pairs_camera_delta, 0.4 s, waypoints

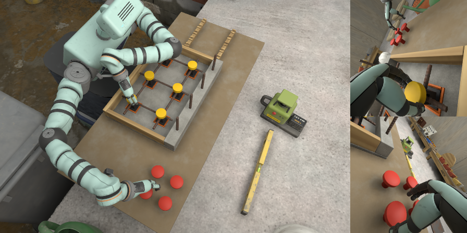R -111 272 924, 0 47 88, 96 -25 13, 68, tips 13 -1 105, 18 80 106, 3 80 106. L -192 -78 1102, 10 37 93, -52 -77 36, 42, tips 13 -10 104, 17 -65 105, 4 -63 105. Base. Camera 1217, 0 -47 -88

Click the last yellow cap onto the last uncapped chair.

R: position x=+0 y=+0 z=+0 grip=+1 thumb thumb_x=+0 thumb_y=+0 thumb_z=+0 index index_x=+0 index_y=+0 index_z=+0 middle middle_x=+0 middle_y=+1 middle_z=+0 | L: position x=-1 y=-8 z=-10 rotation rx=-0.2 ry=-0.2 rz=+0.1 grip=+11 thumb thumb_x=+0 thumb_y=+7 thumb_z=+0 index index_x=+0 index_y=-7 index_z=+0 middle middle_x=+0 middle_y=-10 middle_z=+0 | base forward=+0 left=+0 turn_left=+0.0
